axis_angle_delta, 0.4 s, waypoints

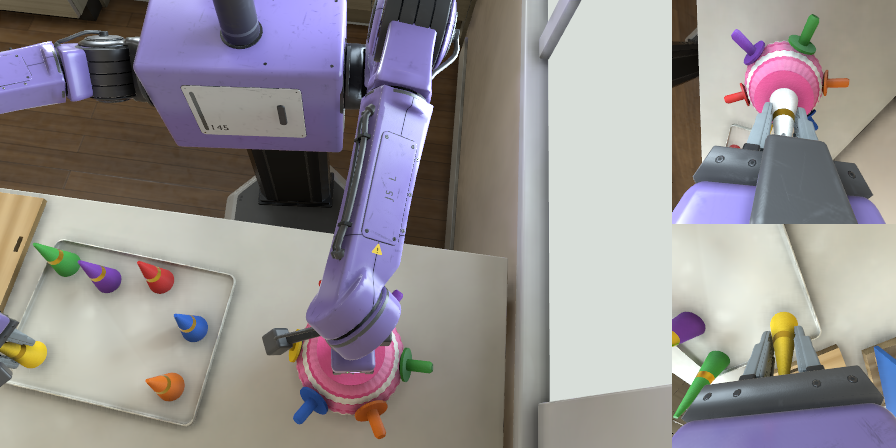R 544 -354 75, 0 0 -100, 91 -42 0, 30. L 530 197 216, 0 1 -100, 100 7 0, 33. Base. Camera 642 190 927, -38 -3 -93, -5 100 -1

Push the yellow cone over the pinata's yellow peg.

right position: -0.4 2.9 9.7; rotation: 0.93 -0.24 0.28 9.0; gripper: 2.6
left position: -0.1 0.0 -0.9; rotation: -0.01 -0.12 -0.99 1.5; gripper: 2.3
base: 0.0 0.0 0.0
